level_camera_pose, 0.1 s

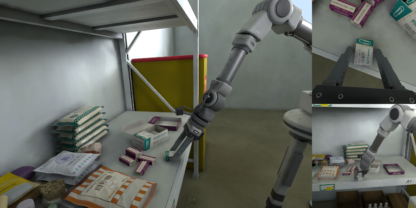R 45 349 576, -58 81 2, 3 -1 100, 52. Camera 876, -2 26 97, 100 6 0
R511587394442581502503499600052

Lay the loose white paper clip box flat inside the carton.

R511588394441581502502500600052
